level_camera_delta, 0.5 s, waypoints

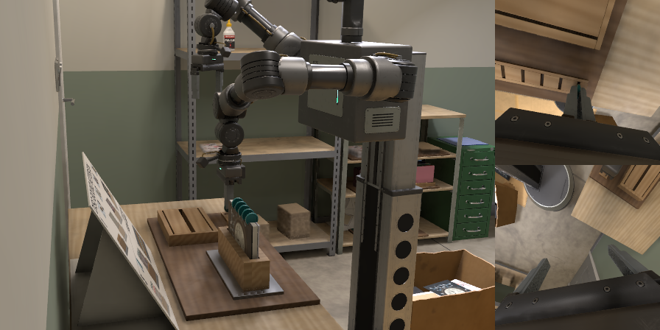R -122 242 1920, 0 100 0, -54 0 -84, 110. L -46 529 1674, 0 100 0, -28 0 96, 4. Base. Camera 578, 0 24 97, 100 -1 0

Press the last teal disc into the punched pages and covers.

R500500500 L510408367500500500496 B500500500
